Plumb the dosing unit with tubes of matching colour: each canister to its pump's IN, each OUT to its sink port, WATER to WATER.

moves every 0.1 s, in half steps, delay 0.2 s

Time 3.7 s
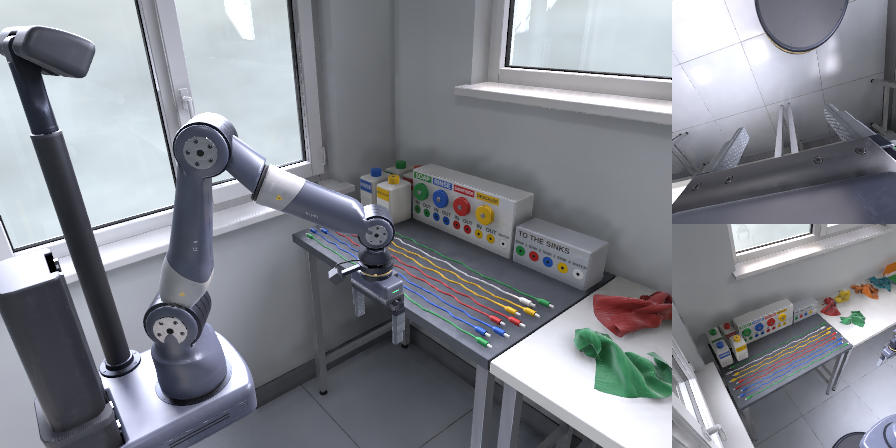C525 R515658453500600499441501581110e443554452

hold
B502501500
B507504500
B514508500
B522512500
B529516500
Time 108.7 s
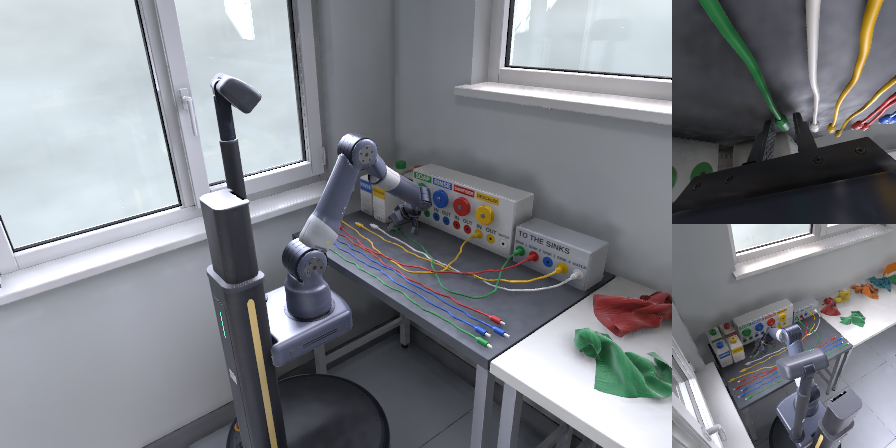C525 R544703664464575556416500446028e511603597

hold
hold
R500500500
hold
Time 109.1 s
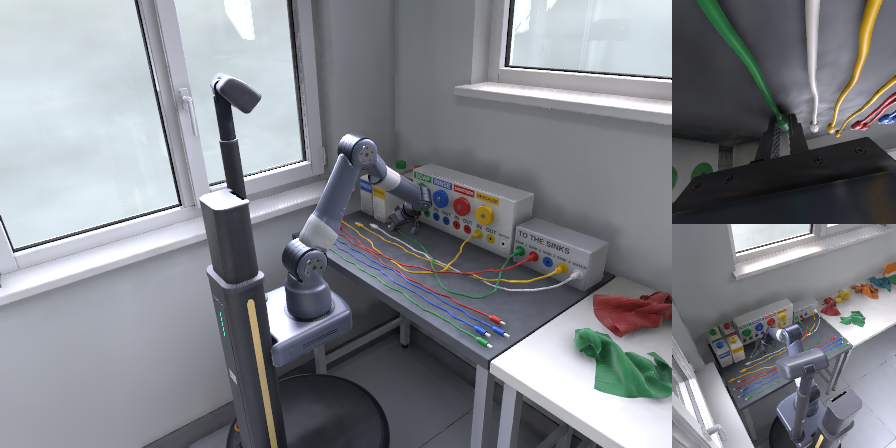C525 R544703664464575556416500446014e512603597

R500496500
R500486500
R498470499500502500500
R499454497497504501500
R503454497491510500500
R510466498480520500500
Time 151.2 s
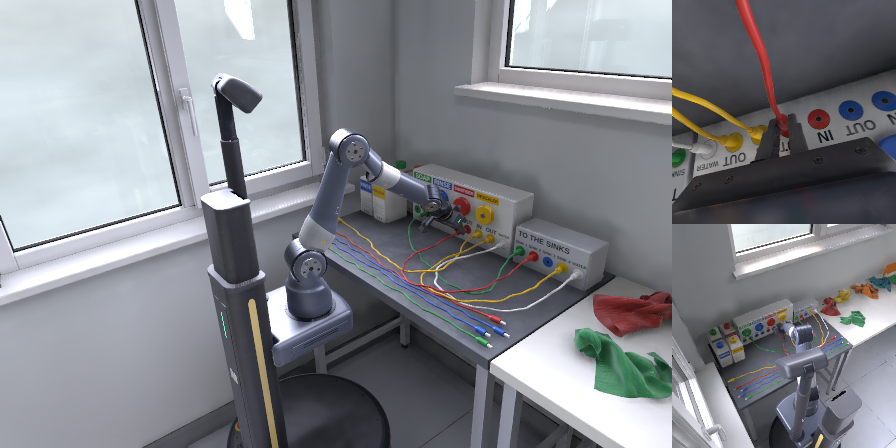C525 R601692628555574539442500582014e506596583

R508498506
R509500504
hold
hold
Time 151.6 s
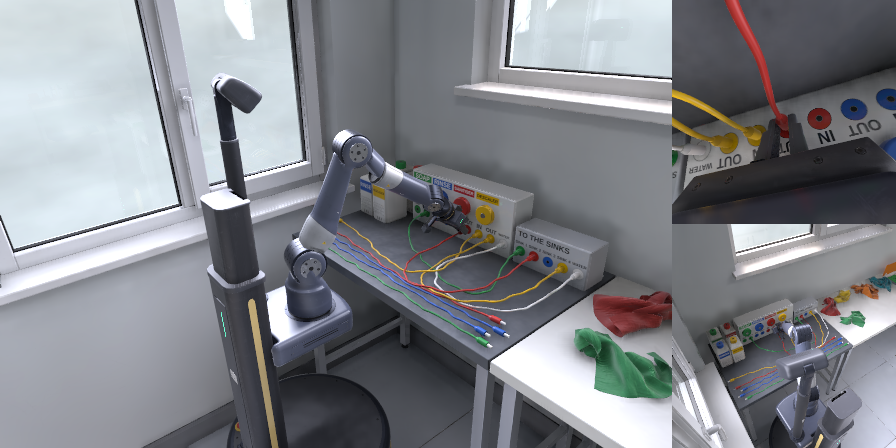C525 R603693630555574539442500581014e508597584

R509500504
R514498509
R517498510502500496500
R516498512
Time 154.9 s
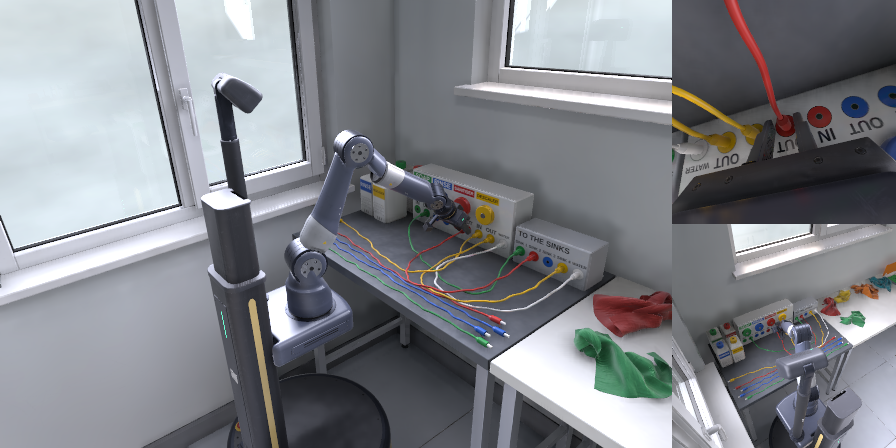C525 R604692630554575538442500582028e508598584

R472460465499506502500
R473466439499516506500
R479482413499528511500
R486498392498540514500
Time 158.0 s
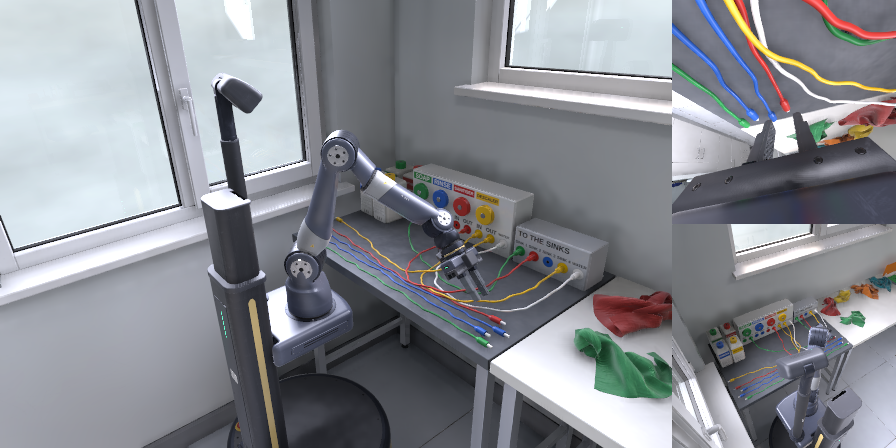C525 R590690523544574449576500566028e500592564

R524526472
R527530471
R526530472500498500500
R519528478
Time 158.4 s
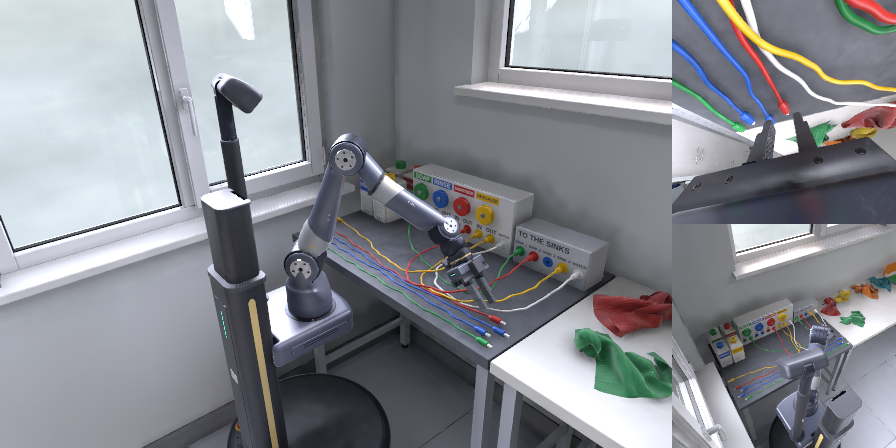C525 R595694518544574449576500566028e505595561

R510522487
R505518494
R504516497
R501512498
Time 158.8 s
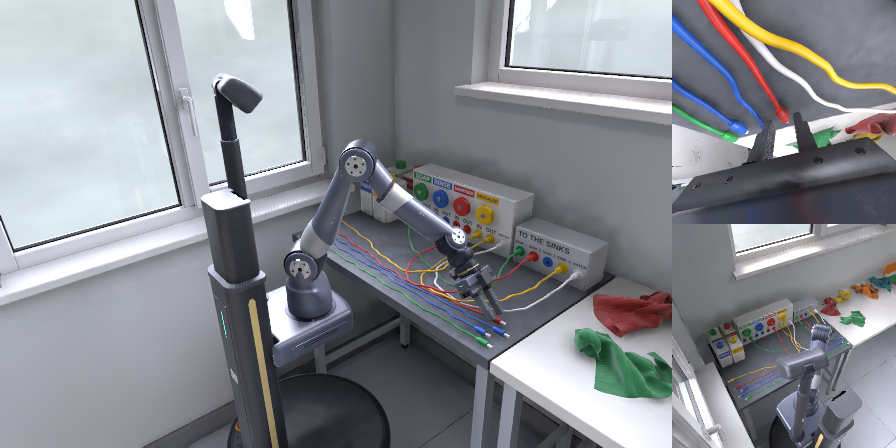C525 R598700514544574450575501566028e512598558

R499508497
hold
hold
R499500502
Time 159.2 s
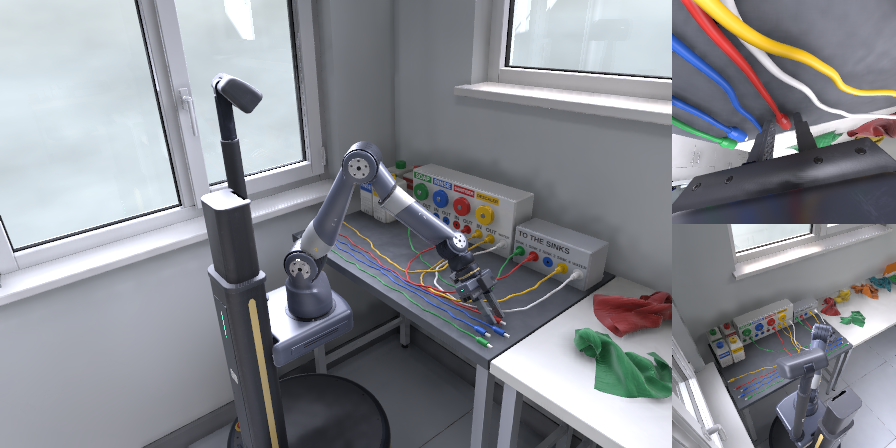C525 R599703514544574450575500566028e514600558

hold
R500500500500500500471
hold
hold
hold
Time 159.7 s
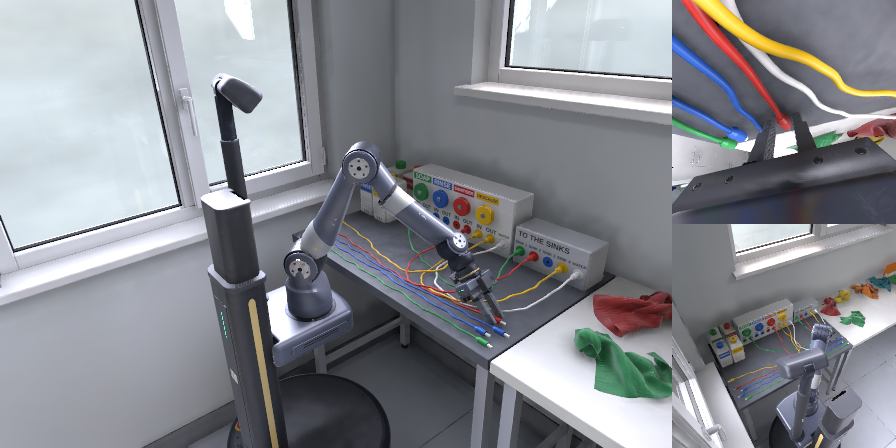C525 R598703514544574450575501566022e514600558

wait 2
R499496502
R499486502
R497470501500498500500
R494448499502496501500
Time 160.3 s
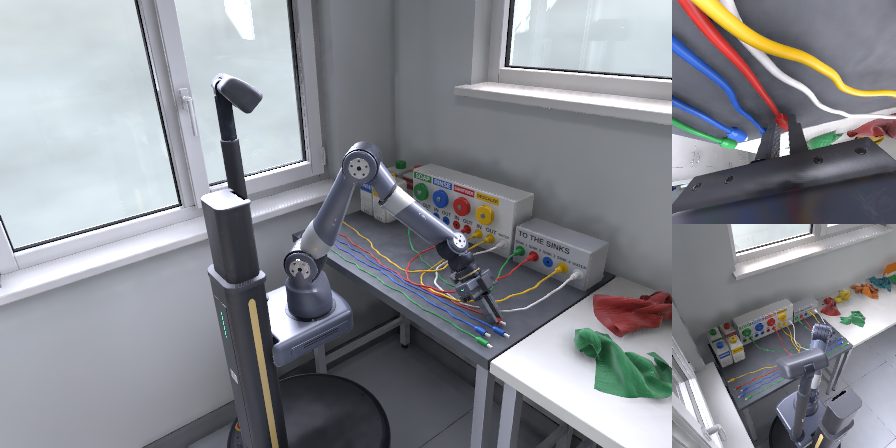C525 R599703514544574450575500566014e514600558

R487432499504488502500
R476424500504474506500
R467418504503464508500
R464416516505456509500
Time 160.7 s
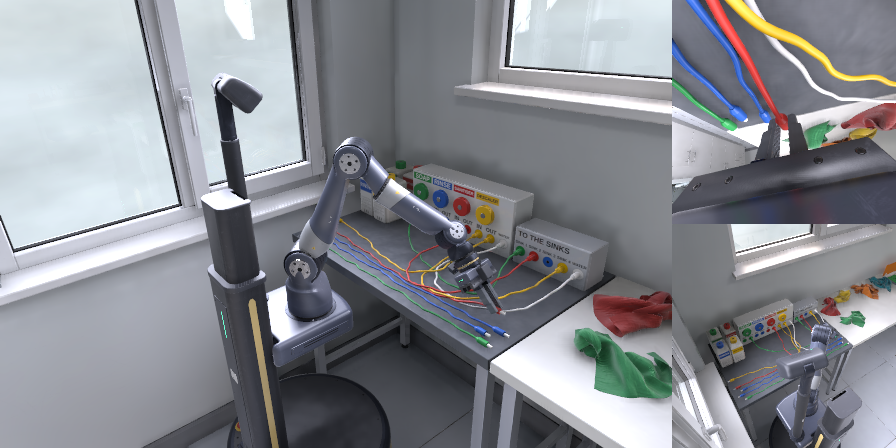C525 R597692514546575453572500569014e506596559

R462420533505452509500
R467424557504450506500
R472430580505450504500
R479442598503452504500
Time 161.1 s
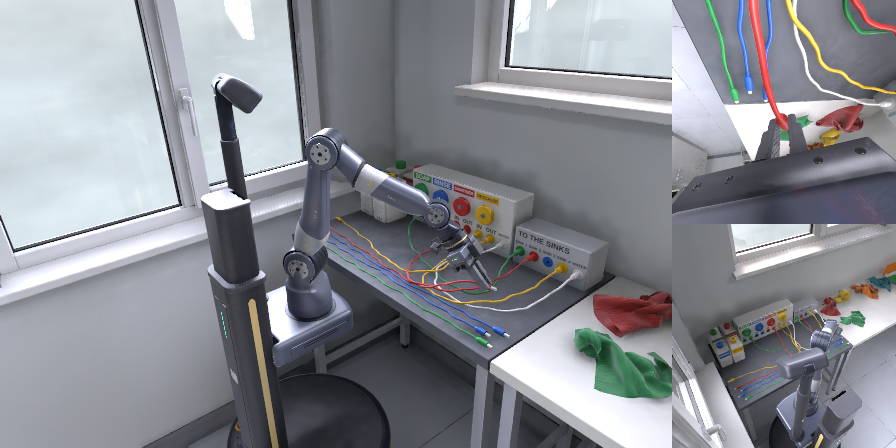C525 R590675517553579470548502588014e488589561

R484454610504452502500
R488464616504454500500
R492472617503456499500
R495480619501460498500
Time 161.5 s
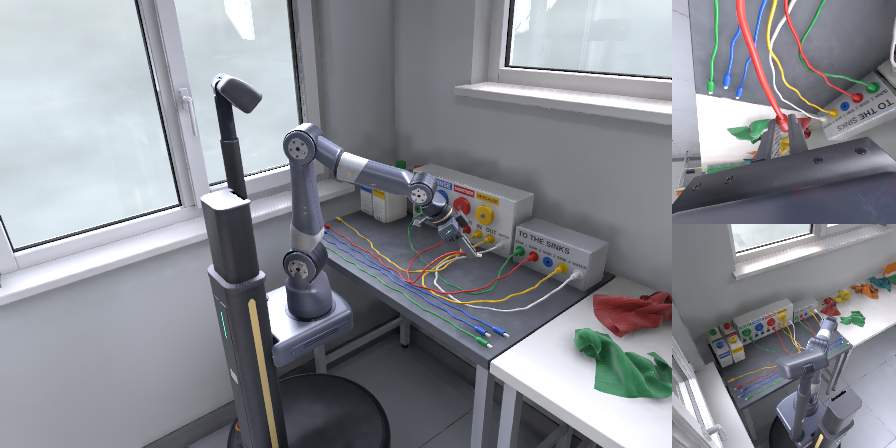C525 R585662537558581492514500599014e474587567

R498488618504462497500
R500494619504466497500
R501498617502468496500
R502502618502470496500
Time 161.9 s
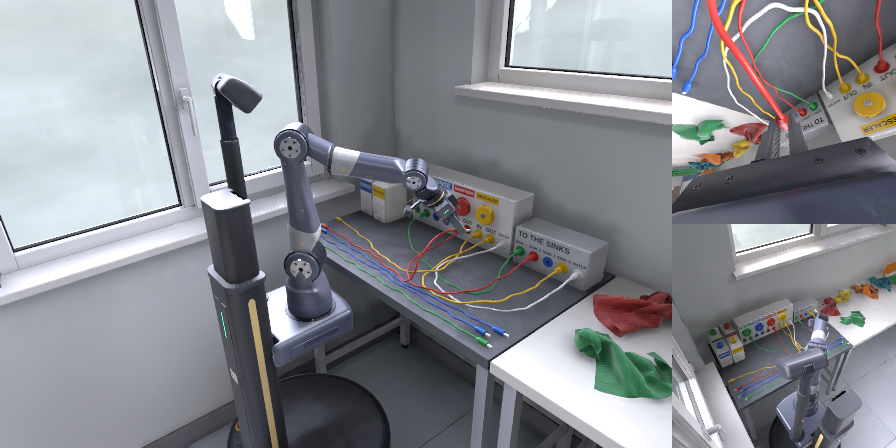C525 R584656562559580511484499599014e468587569

R503508616502472496500
R505514617502476496500
R505518617503478495500
R507524613503480495500
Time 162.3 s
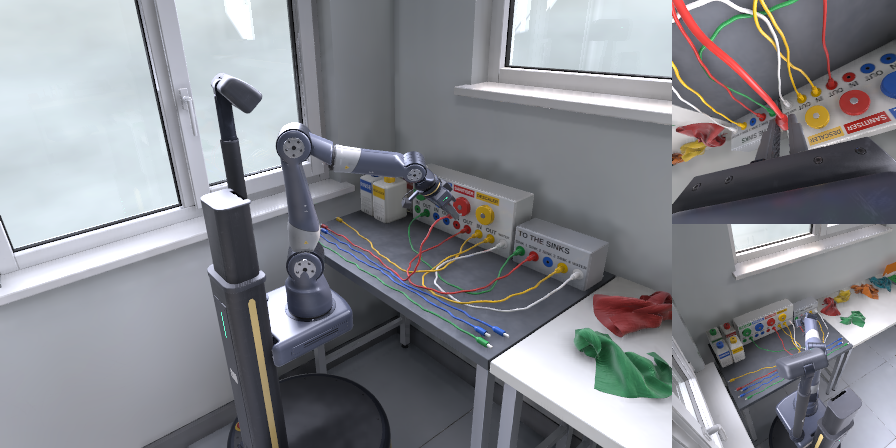C525 R584656587558578524462499593014e469587569

R508532612502482496500
R509542608502484496500
R509550599502488496500
R508562583501492498500
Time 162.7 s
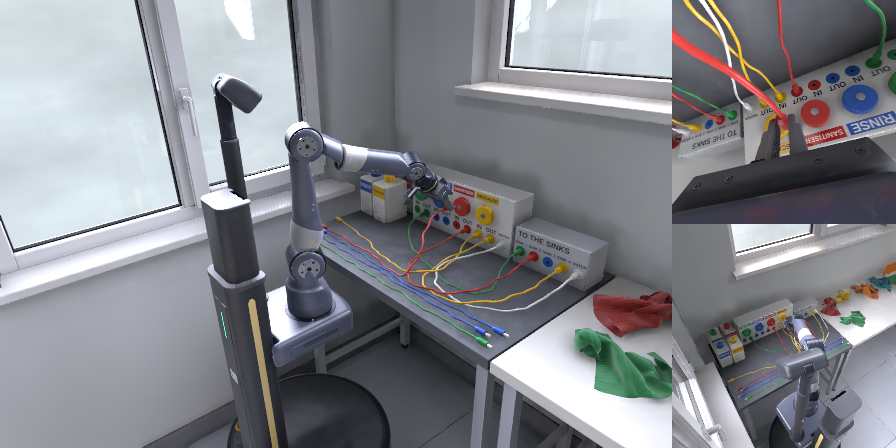C525 R586661612556576534449500586014e476587571

R506568567501494498500
R504556544
R501536522500498500500
R499520511
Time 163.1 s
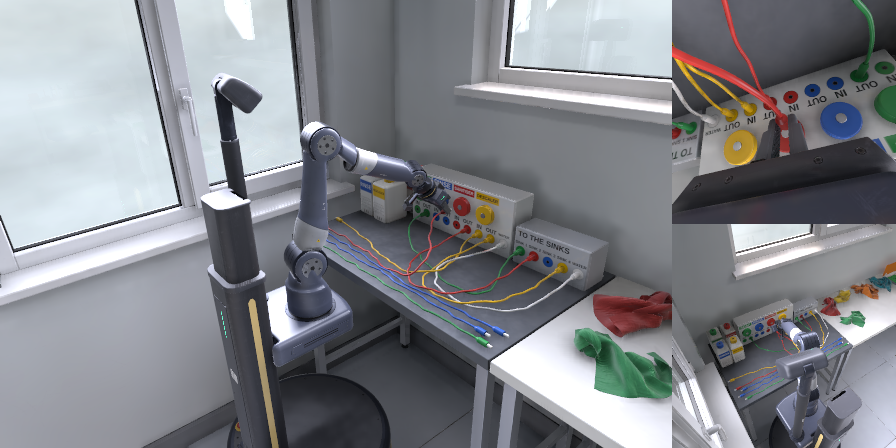C525 R587673631555574538443500582014e487589578

R500510504
hold
R498500499
hold
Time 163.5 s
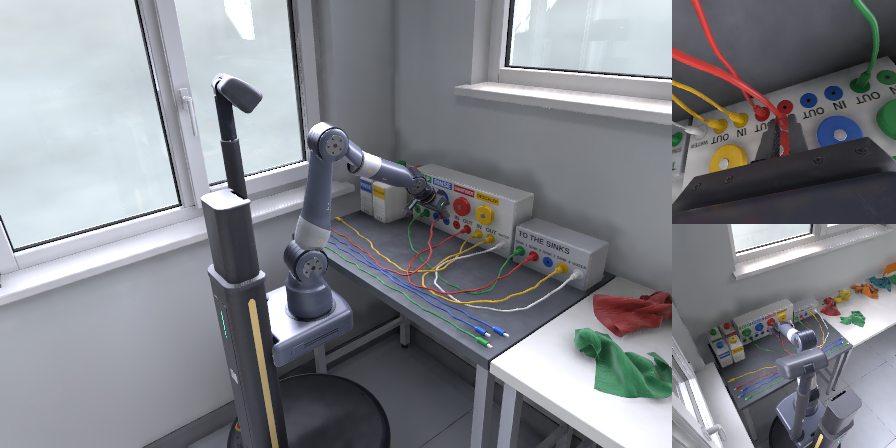C525 R588679634555574539442500581014e491590580

hold
hold
hold
hold
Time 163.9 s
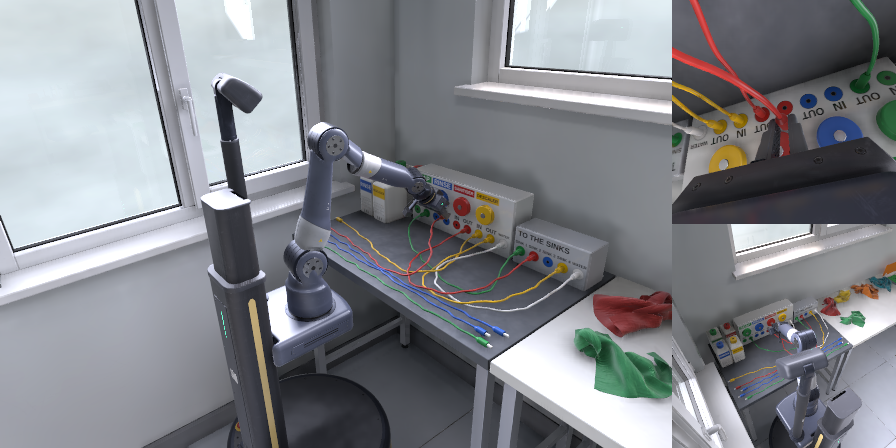C525 R587679634555574539442500581014e491590580

R504508502
R509520504
R514534509
R517544510
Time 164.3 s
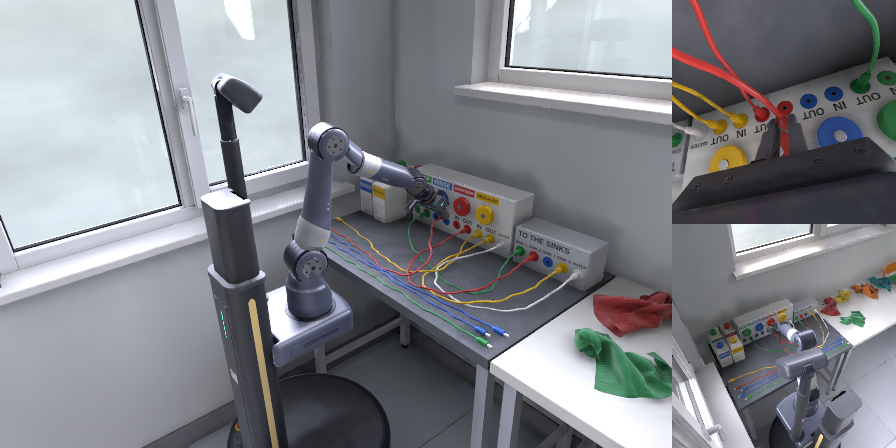C525 R588680634555574539442500581014e491590580

R520546514
R520540514
R516526512
R514510509
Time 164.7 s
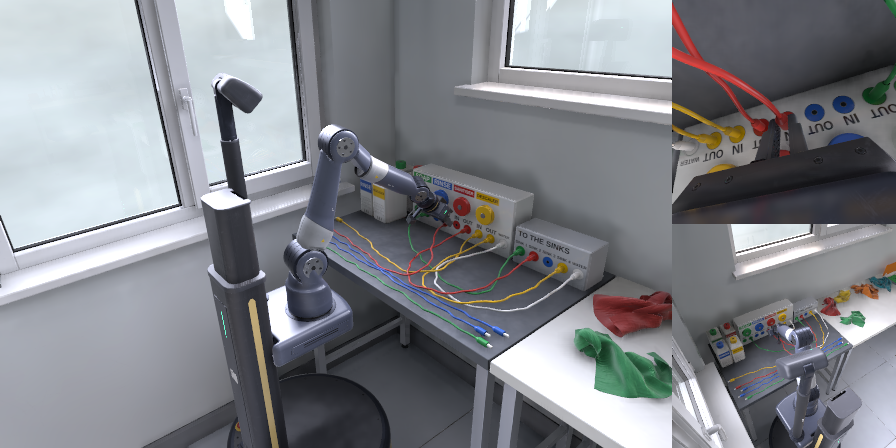C525 R592689637555574539442500581014e499593584

R512502508
R512500508
R508498506
R505498503
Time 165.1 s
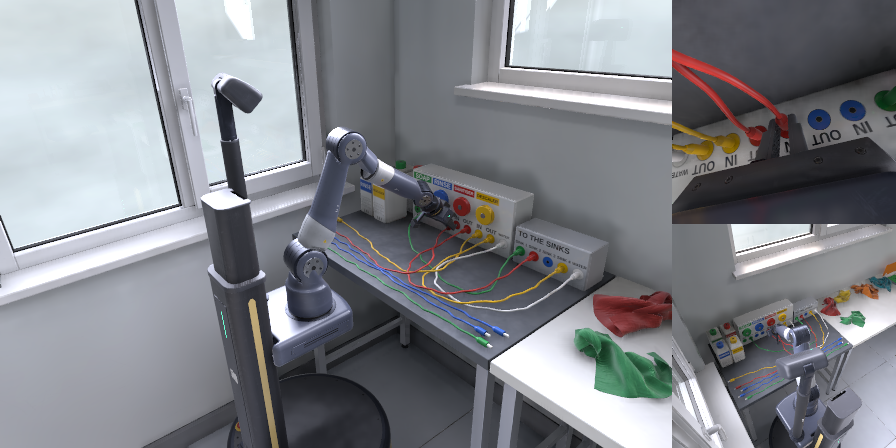C525 R595692639555574539442500581014e504596587

hold
R504498502
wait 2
R506498505
R512498508
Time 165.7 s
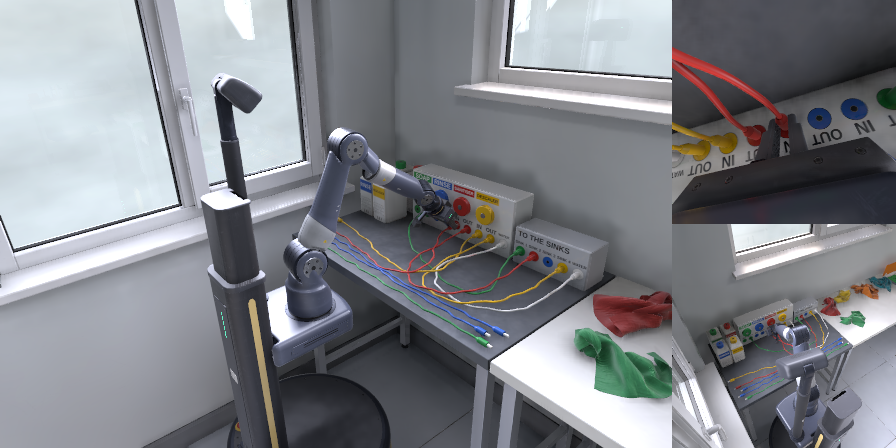C525 R596693640554575539442500581014e504596587

R515498509502500496500
R516498512
R520498514504500495500
R523496517
